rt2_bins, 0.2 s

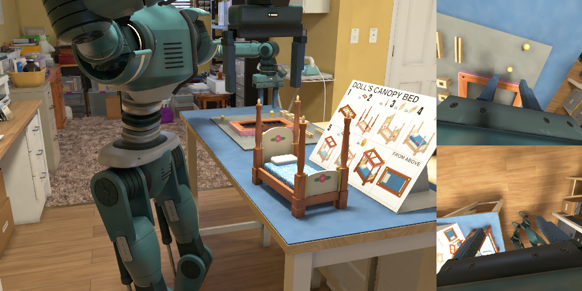R 456 -346 361, 0 0 -100, -72 -70 0, 110. L 231 476 143, 0 0 -100, -77 -64 0, 44. Base. Camera 643 -987 462, -37 88 -30, 92 39 -1

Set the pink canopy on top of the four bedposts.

0 128 128 128 128 128 128 0 115 161 114 128 129 126 153 128 128 128
